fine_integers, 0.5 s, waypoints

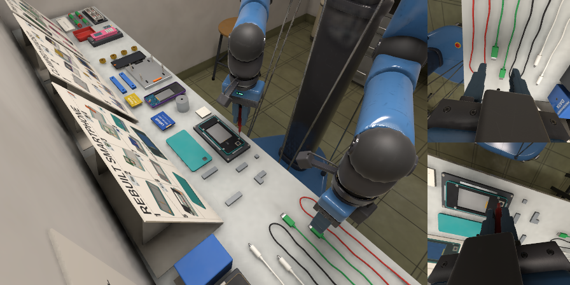R 343 13 111, 0 0 -100, -47 88 1, 13. L 396 332 102, 0 0 -100, 100 -1 0, 43. Base. Camera 693 349 605, -38 -50 -78, -78 63 -2
34281,1262,11072,7634,-30449,-79,1287,39569,33221,10227,22285,22112,-44,4317,0,0,0

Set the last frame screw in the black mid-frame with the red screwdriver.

34256,1186,10068,7607,-30465,-30,9,39572,33223,10226,22291,22116,-43,4317,-7,10,1
